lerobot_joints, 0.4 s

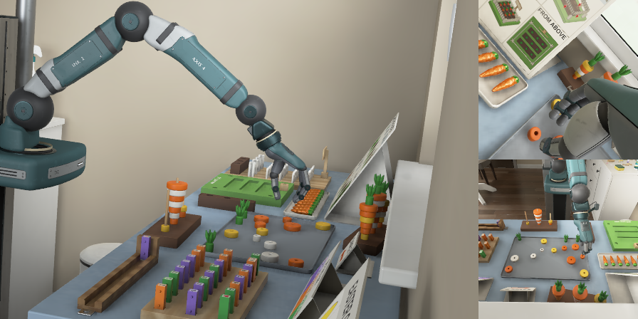R joints -11 39 88 16 0, 706 137 75, -1 0 -100, 98 18 -1, 29, tips 15 25 124, 24 69 125, 7 69 125. Torso joints 487. Base. Camera 1016 -1806 515, -22 96 -18, 97 24 10
{"j1.pos": -10.6, "j2.pos": 39.3, "j3.pos": 88.0, "j4.pos": 16.2, "j5.pos": 0.0, "grip.pos": 30, "thumb_x.pos": 14.9, "thumb_y.pos": 25.0, "thumb_z.pos": 124.3, "index_x.pos": 24.0, "index_y.pos": 69.2, "index_z.pos": 125.5, "middle_x.pos": 6.6, "middle_y.pos": 69.1, "middle_z.pos": 125.4, "t1.pos": 487.5, "forward.pos": 0.0, "left.pos": 0.0, "turn_left.pos": 0.0}

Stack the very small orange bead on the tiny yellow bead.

{"j1.pos": -10.9, "j2.pos": 40.2, "j3.pos": 87.2, "j4.pos": 15.6, "j5.pos": -0.2, "grip.pos": 31, "thumb_x.pos": 14.7, "thumb_y.pos": 24.8, "thumb_z.pos": 124.3, "index_x.pos": 23.9, "index_y.pos": 69.3, "index_z.pos": 125.5, "middle_x.pos": 6.6, "middle_y.pos": 69.2, "middle_z.pos": 125.4, "t1.pos": 487.5, "forward.pos": 0.0, "left.pos": 0.0, "turn_left.pos": 0.0}
